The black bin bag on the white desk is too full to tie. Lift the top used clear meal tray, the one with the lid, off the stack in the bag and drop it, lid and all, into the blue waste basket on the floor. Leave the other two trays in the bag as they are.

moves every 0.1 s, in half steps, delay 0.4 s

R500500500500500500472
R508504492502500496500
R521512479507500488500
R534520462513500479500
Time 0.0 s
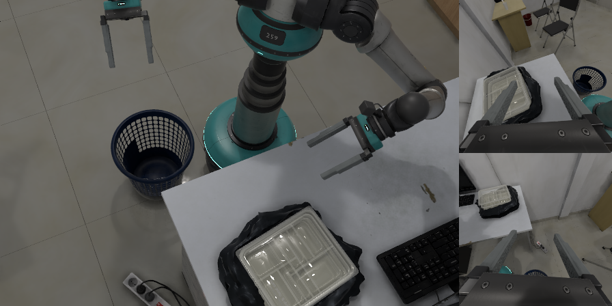C563 R463736422515558420401510488080e456757507 L572746367423558472476514596080e655753422

R545526451516500471500
R553528443518502467500
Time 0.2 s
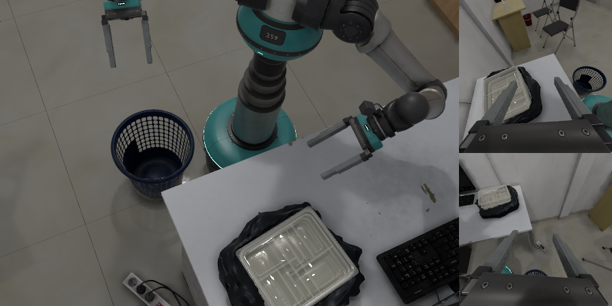C563 R463736421516559420401511488070e456757507 L572746367423558472476514596080e655753422

R557528441518504465500
R553524447516504469500
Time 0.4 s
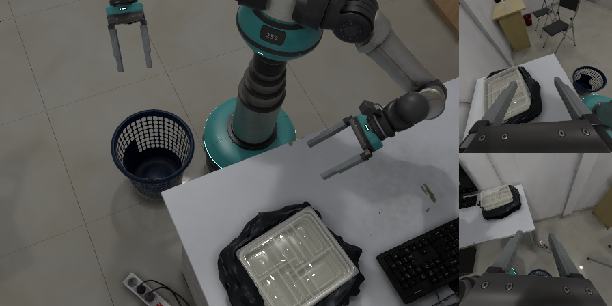C563 R466737418519560422402517489053e455756506 L572746367423558472475514596080e655753422

R540518458511504477500
R534514464507504480500e480436493
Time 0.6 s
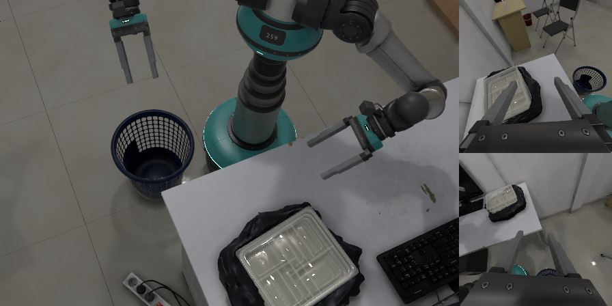C563 R471740412526562426405529490052e452752505 L572746367423558472475514596080e655753422

R532514466507504480500e483440489
R534514464507506480500e492494463
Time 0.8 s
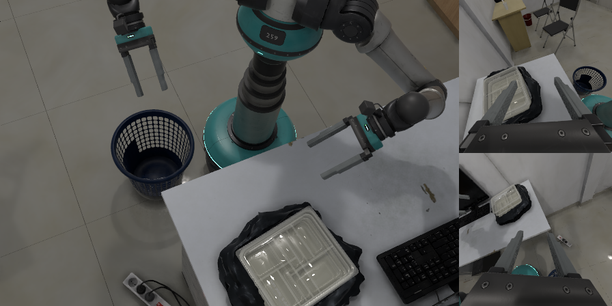C563 R477744406533564430409541494052e448745503 L572746367423558472475514596080e655753422

R536514460507508478500e501546444
R540514458507506478500e508560434
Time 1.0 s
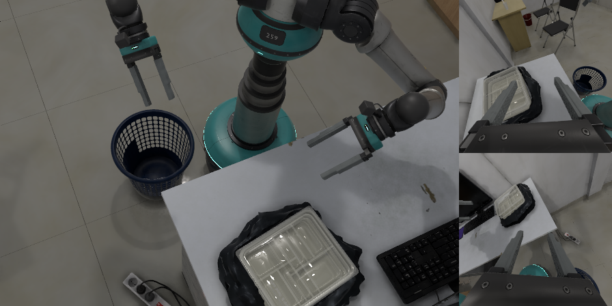C563 R481745402537564432412548498052e446739501 L572746367423558472475514596080e655753422

R549518451509508477500
R559522441510510471500
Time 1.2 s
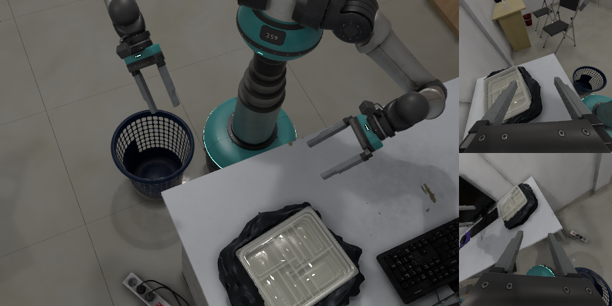C563 R484747398540563433416554501052e444732500 L572746367423558472475514596080e655753422

R568524436510514467500
R570524434508516466500
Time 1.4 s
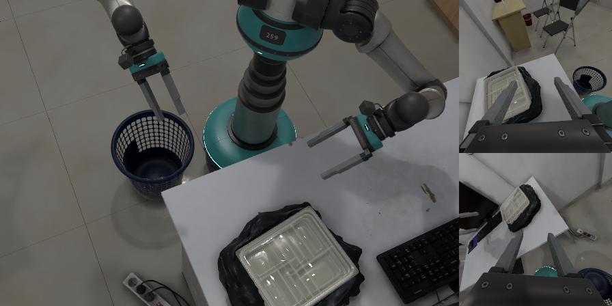C563 R488749393543561434421561505052e444737494 L572746367423558472475514596080e655753422

R574524434504516466500
R576526436502518466500
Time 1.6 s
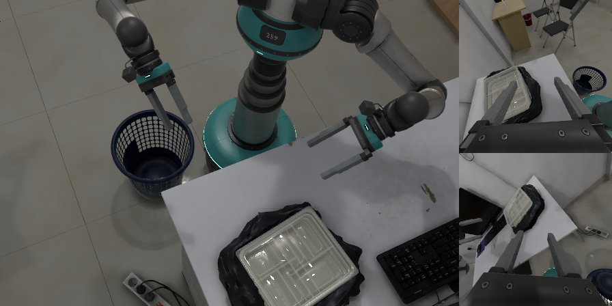C563 R494751388547559435427568510052e445743486 L572746367423558472475514596080e655753422

R578528438500518466500
R582528439498518466500
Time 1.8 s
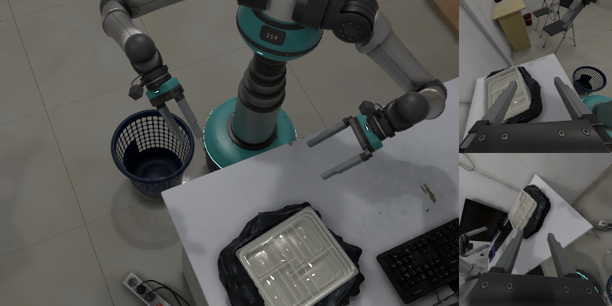C563 R501754380551555434438577516052e448750478 L572746367423558472475514596080e655753422

R579528442494520468500
R575526450492518469500
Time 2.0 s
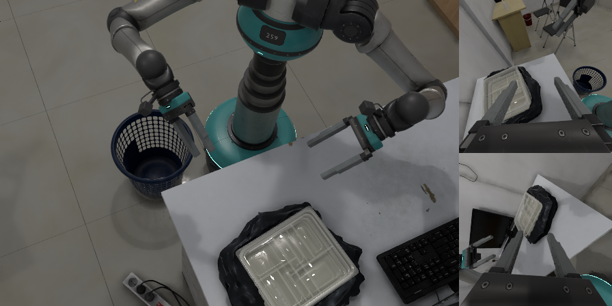C563 R509757373554549432449584520052e452756471 L572746367423558472475514596080e655753422

R562522460493516476500
R548518469493512482500
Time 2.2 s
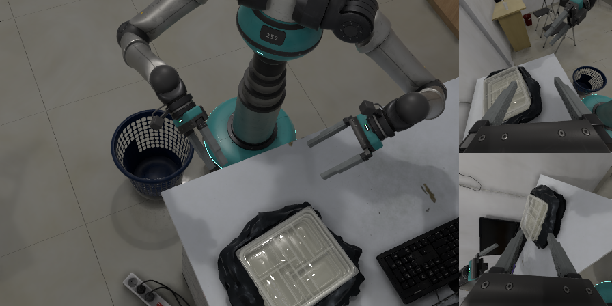C563 R518760366555542428461589523052e458763465 L572746367423558472475514596080e655753422

R529510482495508488500
R510504495
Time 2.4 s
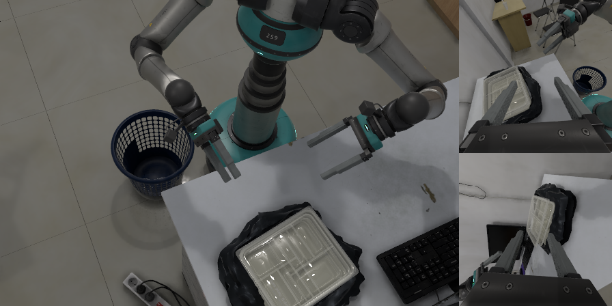C563 R527763360555534423474594523052e467770461 L572746367423558472475514596080e655753422

hold
hold
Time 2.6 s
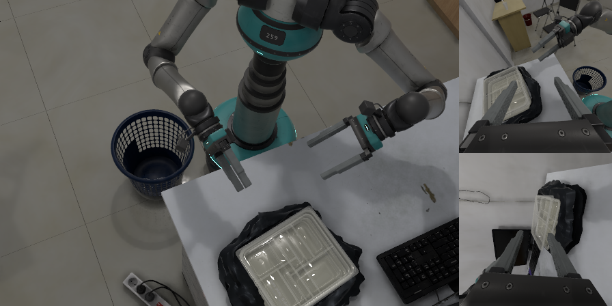C563 R533765355553528420483596522052e476776460 L572746367423558472475514596080e655753422

R500500500
R500500500500500500476
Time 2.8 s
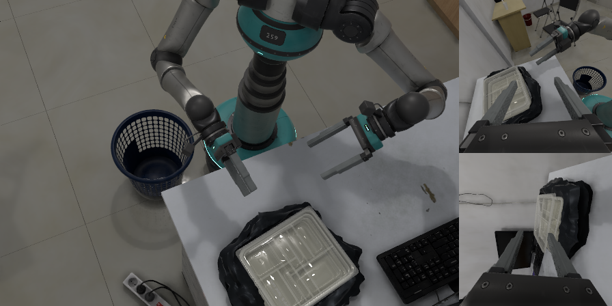C563 R536767354552524418487597521052e481779460 L572746367423558472476514596080e655753422

R508512492498500500500
R519530483494500498500
R531542476492500496500
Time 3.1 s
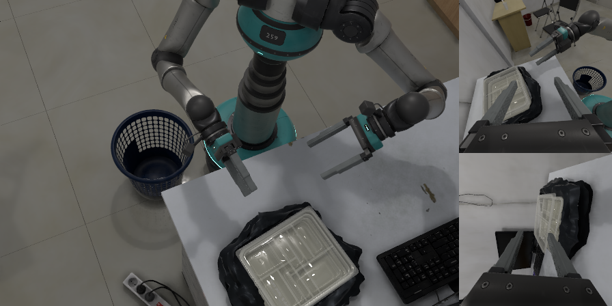C563 R536767354552524418487597521052e481780460 L572746367423558472476514596080e655753422

R538548472490502493500
R538550470490502493500
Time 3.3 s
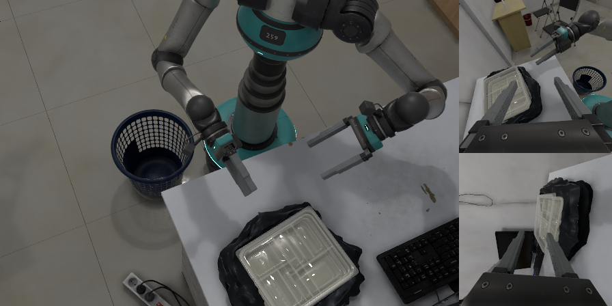C563 R536767354552524418487597520042e481780460 L572746367423558472476514596080e655753422

R538550470490502493500
R532538470490500493500
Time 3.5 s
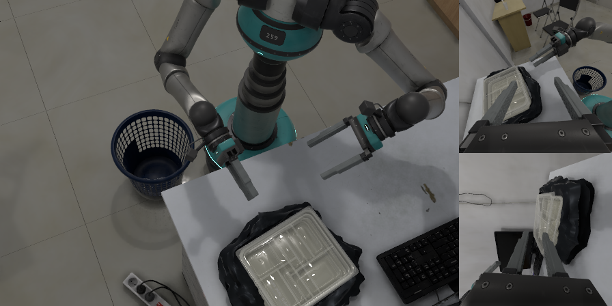C563 R539771351553522418488598518028e483781460 L572746367423558472476514596080e655753422

R526522469492500496500
R520510471494500496500
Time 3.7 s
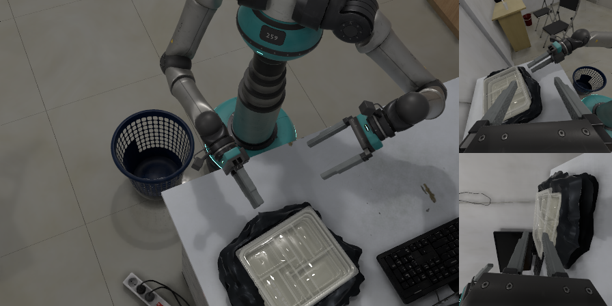C563 R543776348553517417491598515028e487783459 L572746367423558472475514596080e655753422

R519504475494500496500
R515504477496500498500
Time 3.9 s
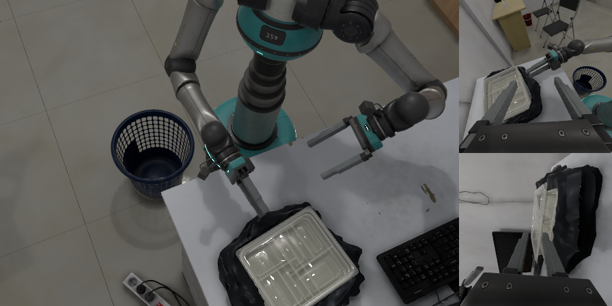C563 R547782345553513416493599511028e491783458 L572746367423558472475514596080e655753422

R513502483496500498472
R507502490
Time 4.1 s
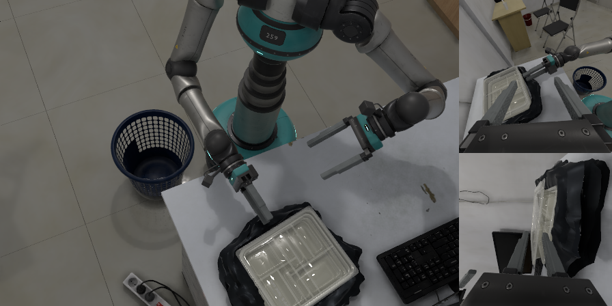C563 R549783341553510416495600508028e491782455 L572746367423558472475514596080e655753422

R502504496
R500504500
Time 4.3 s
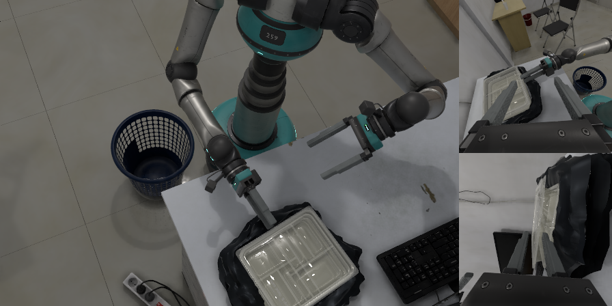C563 R551784338553507416496600506028e492781451 L572746367423558472475514596080e655753422

hold
hold
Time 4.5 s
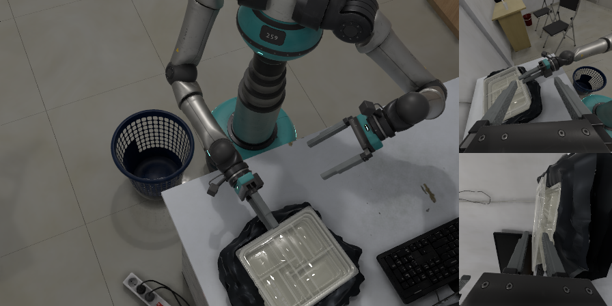C563 R552784337553505415497600504024e492779449 L572746367423558472475514596080e655753422

hold
R500482500e506504504
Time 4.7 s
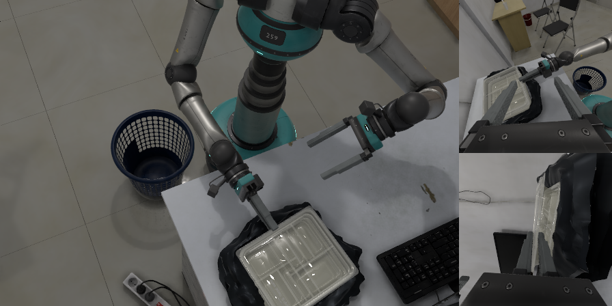C563 R552784336553505415497600504007e491779448 L572746367423558472476514596080e655753422

R498458502e516510509
R498434502e525514509
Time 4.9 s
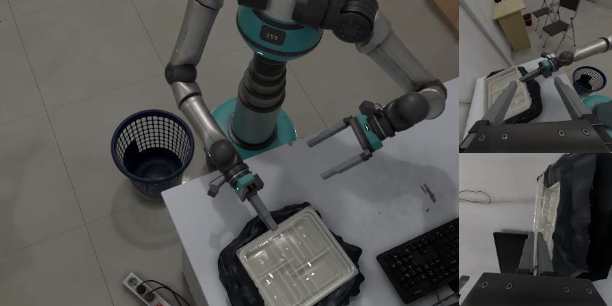C563 R552784337553505415497600504005e491779448 L572746367423558472476514596080e655753422

R498420504e526510503
R498424502e520504497
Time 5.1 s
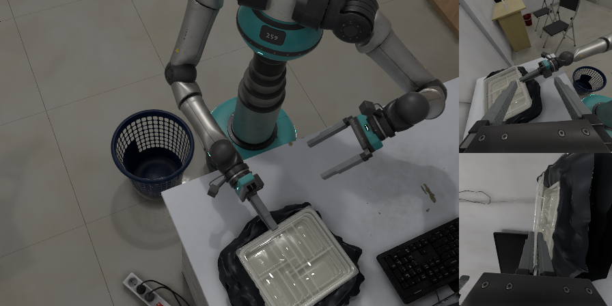C563 R552784337553505415497600504005e491779448 L572746367423558472476514596080e655753422

R498440502e512500493
R498468502
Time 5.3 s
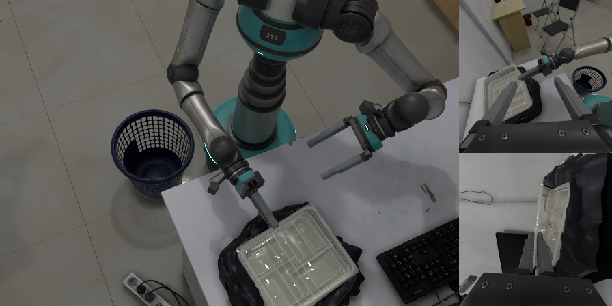C563 R552778337553506416497600505005e493780449 L572746367423558472476514596080e655753422

R498488500
hold
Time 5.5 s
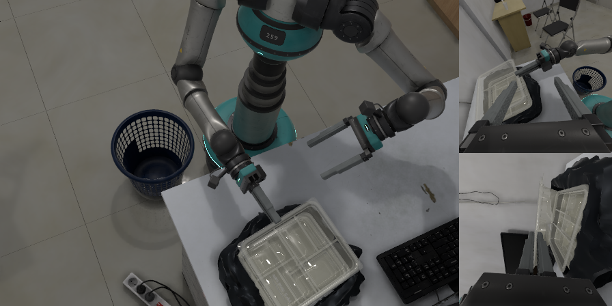C563 R552769337553506415497600505005e496781449 L572746367423558472476514596080e654753422

hold
hold
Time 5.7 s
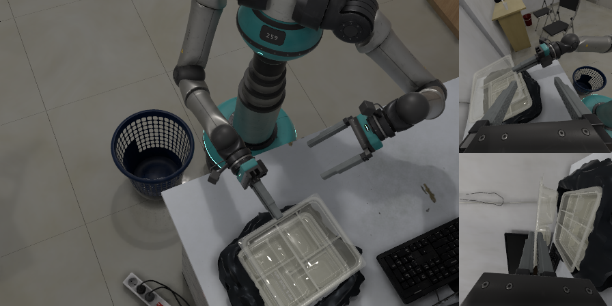C563 R552764337553506415497600505005e497781449 L572746367423558472476514596080e655753422

hold
R483494515506500502500
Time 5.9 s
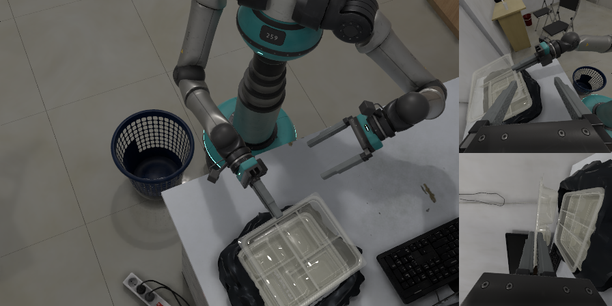C563 R552763337553506415497600505005e497781448 L572746367423558472476514596080e655753422

R460486534510498505500
R437480552514496509500
R426480566517494511500e418484529
R422480574517494511500e410476535
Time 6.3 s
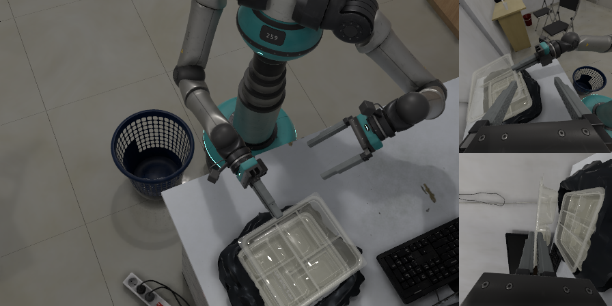C563 R552764337553506415497600505005e497781448 L572746367423558472476514596080e655753422

R422482576515494511500e413470541
R421484578515494511500
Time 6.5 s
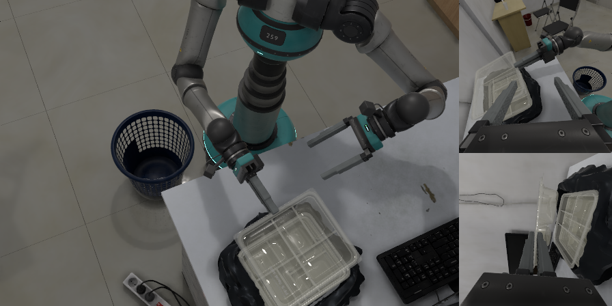C563 R548762341553510416495600508005e494781450 L572746367423558472476514596080e655753422

R423490580513496511500
R423496582511498511500
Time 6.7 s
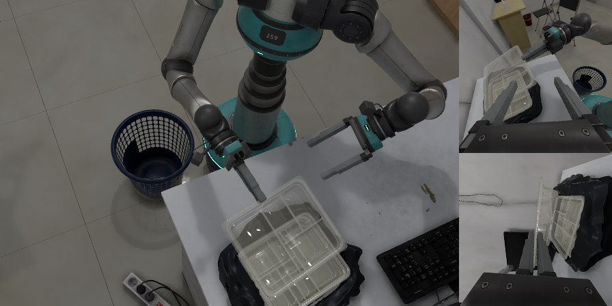C563 R540760348554517418491598515005e486780454 L572746367423558472476514596080e655753422

R423500582511498511500
R423504584510498509500
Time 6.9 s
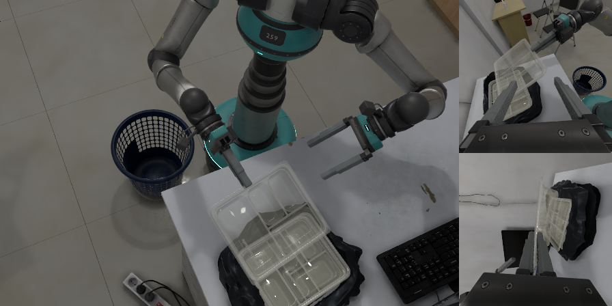C563 R531757356555524420487597520005e477777459 L572746367423558472476514596080e655753422

R425510586510500509500
R429516584508502506500
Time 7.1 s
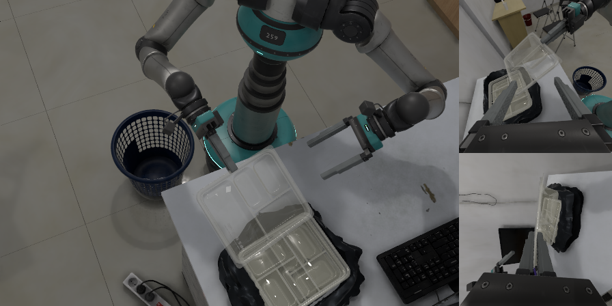C563 R523756365555531422482595525005e468773465 L572746367423558472476514596080e654753422

R431520580508504506500e483456613
R433528578508506506500e522498603
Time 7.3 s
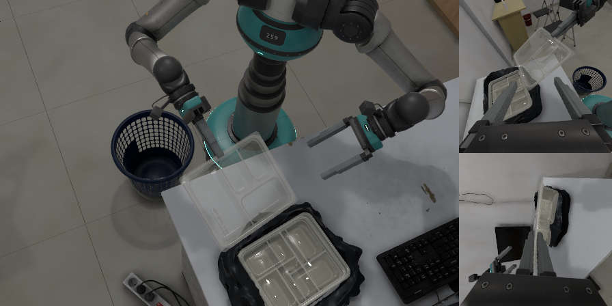C563 R515756374554536424478593529005e461769474 L572746367423558472476514596080e654753422

R431536582508508506500e548522599
R433544582508512504500e562524600
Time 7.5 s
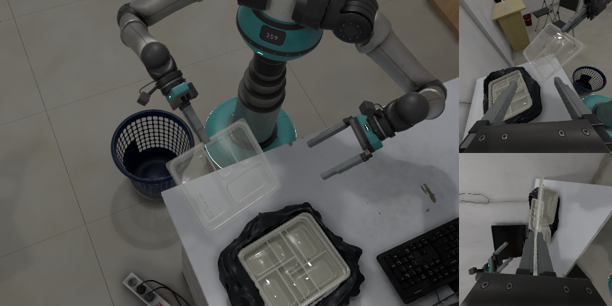C563 R507757384552541425475591532005e456763486 L572746367423558472476514596080e654754422

R435550580508514504500e569518590
R437558579508514504500
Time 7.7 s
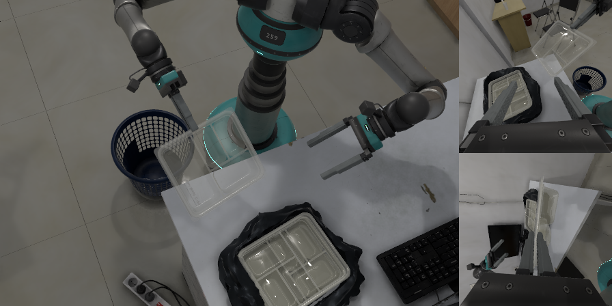C563 R499759393550544425474590535005e454758498 L572746367423558472476514596080e654754422

R439564577510516505500
R442570575512520503500e587516559
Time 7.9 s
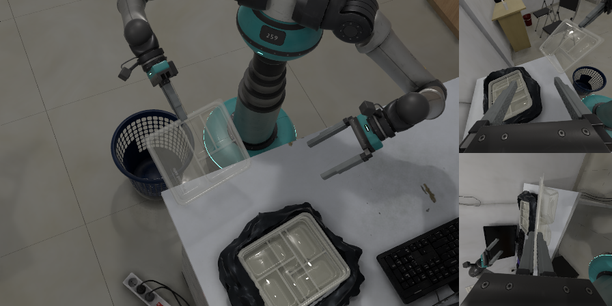C563 R492762402547547426473588538005e459761509 L572746367423557472476514596080e654754422

R446576573512522503500e587514551
R452582569512524503500
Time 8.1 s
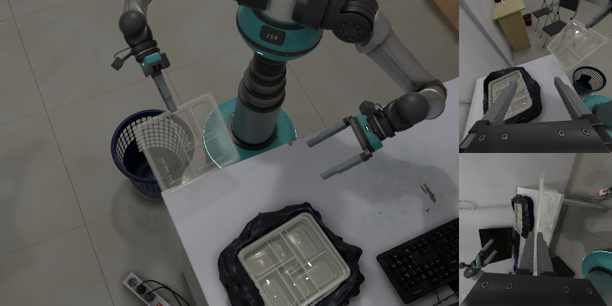C563 R486768411543550425473587542005e467763519 L572746367423558472476514596080e655753422

R454586567512526503500
R460590566514526503500
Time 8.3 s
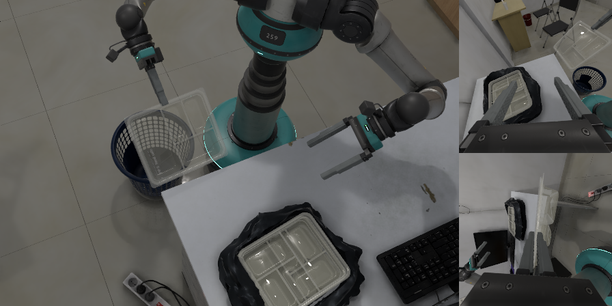C563 R480774420538553424474585546005e475764527 L572746367423558472476514596080e655753422

R464594562516526501500
R471596558516528501500
